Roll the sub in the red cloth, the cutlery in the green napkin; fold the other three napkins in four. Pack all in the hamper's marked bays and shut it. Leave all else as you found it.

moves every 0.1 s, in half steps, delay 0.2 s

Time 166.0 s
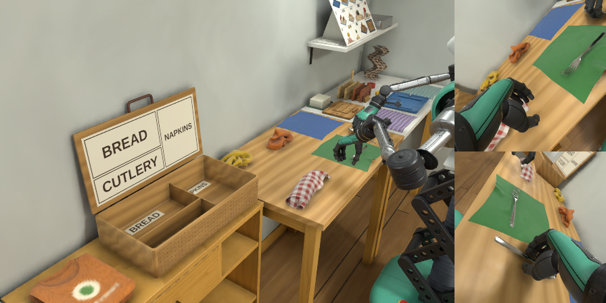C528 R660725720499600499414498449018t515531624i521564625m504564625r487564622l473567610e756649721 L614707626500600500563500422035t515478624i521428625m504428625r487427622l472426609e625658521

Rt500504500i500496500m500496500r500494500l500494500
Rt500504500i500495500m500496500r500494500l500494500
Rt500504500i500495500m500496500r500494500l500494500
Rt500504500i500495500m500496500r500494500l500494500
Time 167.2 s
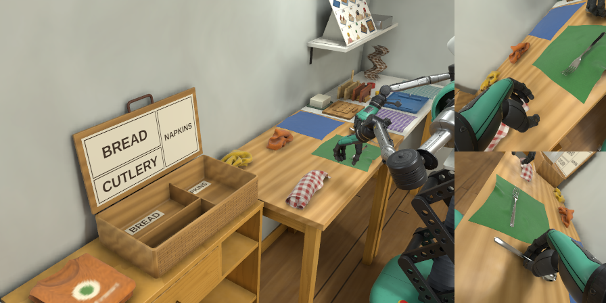C528 R660725720499600499414498449000t516542623i521553625m504553624r487555621l472552610e756649721 L614707626500600500563500422035t515478624i521428625m504428625r487427622l472426609e625658521

Rr501499500l500499500
Ri500491497
hold
Rr500499499
R498498498504500494500
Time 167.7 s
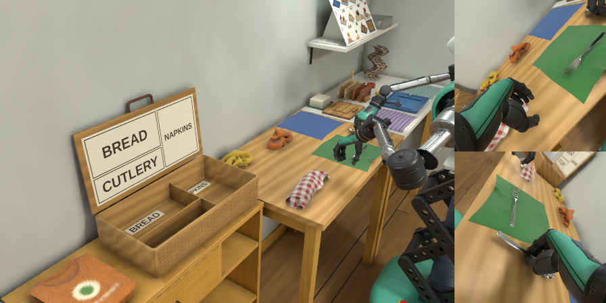C528 R660725720499600499414498449000t515544622i521553625m504551624r488554621l472551610e756649721 L614707626500600500563500422035t515478624i521428625m504428625r487427622l472426609e625658521

R496496498511500483500
R496496496516498475500
R496496496518500471500r500501500
R496496496518500471500
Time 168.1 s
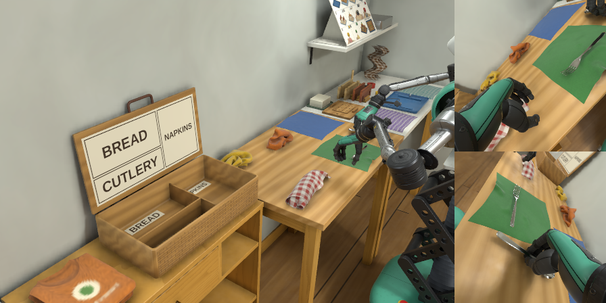C528 R660724720509599505415510449000t515544622i521553625m504551624r488554621l472550610e752648722 L614707626500600500563500422035t515478624i521428625m504428625r487427622l472426609e625658521

R496496496518500471500e452488504
R496496496518500471500
R496494498518500471500
R496496496518500471500
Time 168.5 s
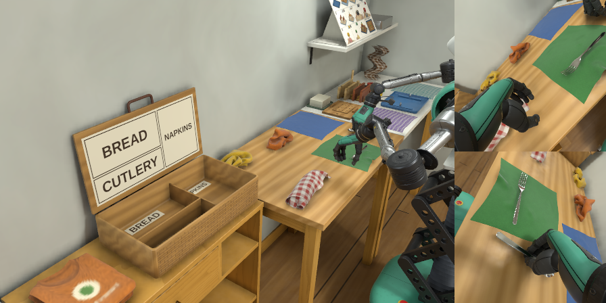C528 R660724720527595516418532451000t515544622i521552625m504551624r488555621l472550610e742646723 L614707626500600500563500422035t515478624i521428625m504428625r487427622l472426609e625658521

R496496496520500470500
R496494496520500470500l500501500
R496494498520500470500l500502500
R496492498514500477500t502509497i499493497
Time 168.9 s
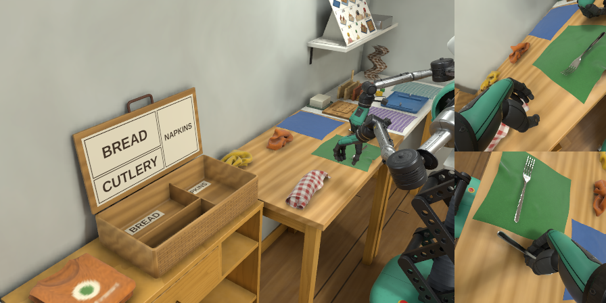C528 R660723720547584528428554457000t515544622i521552625m504551624r488555621l472550610e731645721 L614707626500600500563500422035t515478624i521428625m504428625r487427622l472426609e625658521

R498488498507500487500t502510496i499492497
R500486498t502512495i499491496
R500486496m500498499
R498482496
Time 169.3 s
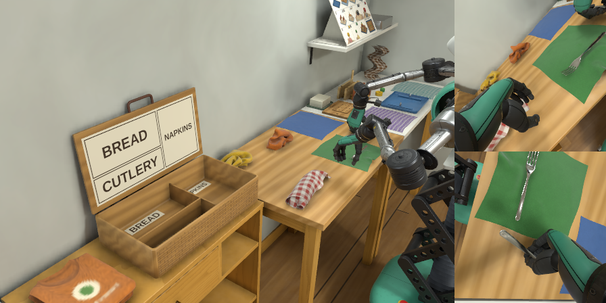C528 R659720720558574534436567462000t515544623i521553625m504551624r488555621l472552610e724645720 L614707626500600500563500422035t515478624i521428625m504428625r487427622l472426609e625658521

R498480496
R498484498
R498492498
Rt501504499i500495499m501500501r500501500
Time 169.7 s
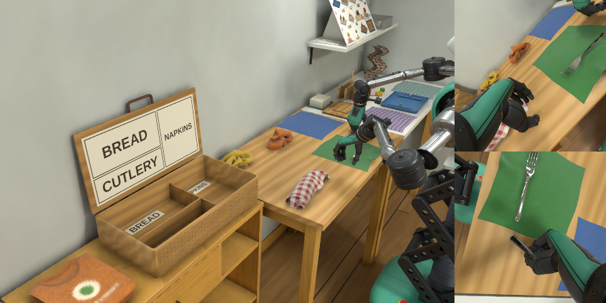C528 R659717719558574534436567462000t515545622i521553625m504551624r488555621l472552610e725644720 L614707626500600500563500422035t515478624i521428625m504428625r487427622l472426609e625658521

Rt501498501i500498500m500501501r500501501
Rr500501501
hold
Rt500501499
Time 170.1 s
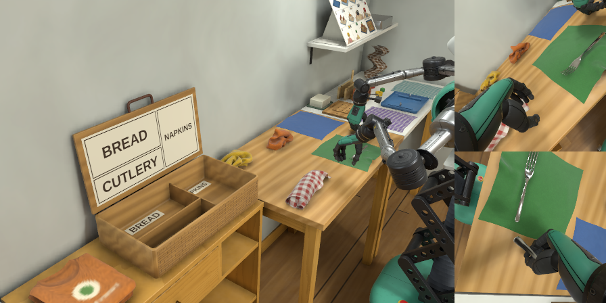C528 R659716719558574534436567462000t515542623i521553626m504552625r488556622l472552610e724643720 L614707626500600500563500422035t515478624i521428625m504428625r487427622l472426609e625658521

R502498498504500504500
R502496498511502507500t501502500i500497499
R502496498511502507500
hold
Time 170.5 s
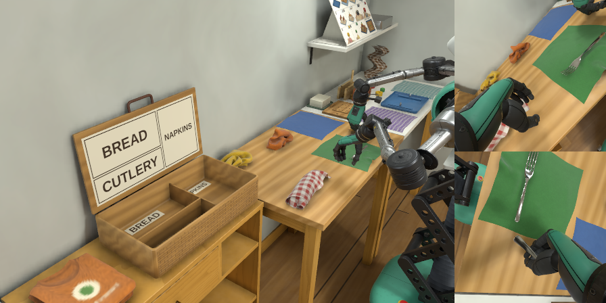C528 R659716719556575535435567463000t514542623i521552626m504552625r488557622l472552610e726643720 L614707626500600500563500422035t515478624i521428625m504428625r487427622l472426609e625658521

Rt501503499m500499500
hold
R500498498506500504500
R502498496513502509500
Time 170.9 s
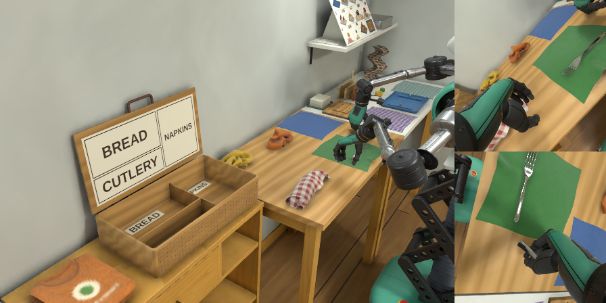C528 R659716718555575538433566466000t515542624i521552626m504552625r488557622l472552610e726643721 L614707626500600500563500422035t515478624i521428625m504428625r487427622l472426609e625658521

R502496496517502511500
R502496496519502513500
R502496496519502513500i500497499
R502498496519504513500t501508497i499494498m501498499r500498499
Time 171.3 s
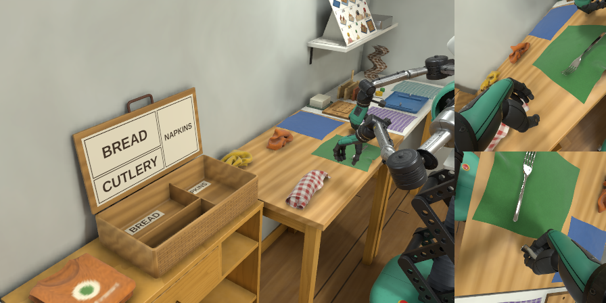C528 R659715718550574545428565474000t515542624i521552626m504551625r488557622l472552610e729642721 L614707626500600500563500422035t515478624i521428625m504428625r487427622l472426609e625658521

R502498496519504511500
R502498496519502511500t501506498i499495498m500499499
R502498496519502513500
R502498496519502513500
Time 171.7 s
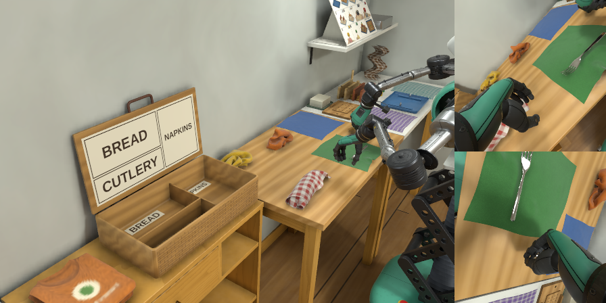C528 R659715718545571554423561485000t514543623i521552626m504551624r488556621l472552610e730642722 L614707626500600500563500422035t515478624i521428625m504428625r487427622l472426609e625658521

R502498496519502513500m500499500
R502498496519502511500
R502498496515502507500
hold
